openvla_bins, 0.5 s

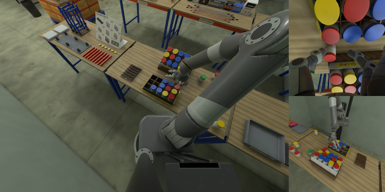R 316 -137 890, 15 22 96, -77 -59 25, 62, tips 0 -44 176, 30 125 157, 0 41 178, -30 125 157. Base. Camera 858, 0 -45 -89

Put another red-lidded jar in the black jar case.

180 105 147 124 107 93 105 128 128 128 128 128 128 128 128 128 128 128 128 128 128 128
